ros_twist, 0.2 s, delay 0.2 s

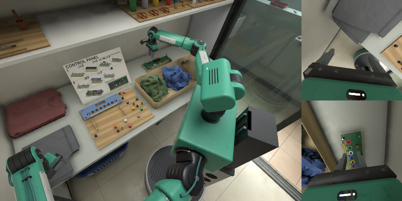R 585 -628 980, -1 -1 -100, 84 -54 0, 32. L 584 442 1021, 1 0 -100, 0 -100 0, 110. Base. Camera 180 417 1752, 20 -59 -78, -91 -40 6

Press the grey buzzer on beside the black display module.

right_twist: {linear: {x: 0.064, y: 0.237, z: 0.001}, angular: {x: 0.00, y: 0.00, z: 0.00}}
right_gripper: {position: 0.032}
left_twist: {linear: {x: 0.000, y: 0.000, z: 0.000}, angular: {x: 0.00, y: 0.00, z: 0.00}}
left_gripper: {position: 0.110}
cmd_vel: {linear: {x: 0.000, y: 0.000}, angular: {z: 0.00}}
